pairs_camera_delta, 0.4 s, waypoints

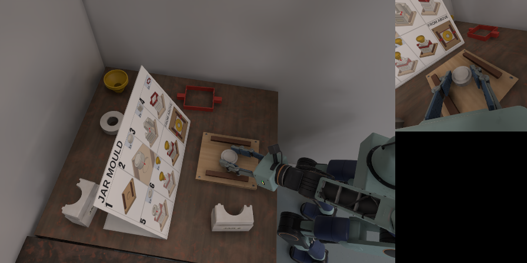R 112 85 951, -69 -21 69, 62 -65 43, 54. Base. Camera 893, 4 -51 -86

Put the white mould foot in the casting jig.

position x=+0 y=+0 z=+0 grip=+23 | base forward=+0 left=+0 turn_left=+0.0
